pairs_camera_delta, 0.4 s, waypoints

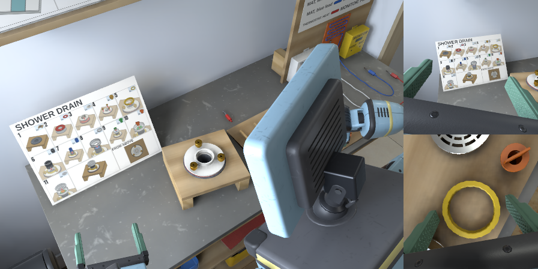R 466 26 1347, 13 34 93, 95 24 -22, 100. L -203 217 779, -36 -66 66, 90 -6 43, 110. Base. Camera 1910, -1 -65 -76

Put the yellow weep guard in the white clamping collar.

R: position x=+0 y=+1 z=+0 rotation rx=+0.0 ry=-0.1 rz=+0.0 grip=-40 | base forward=+0 left=+0 turn_left=+0.0
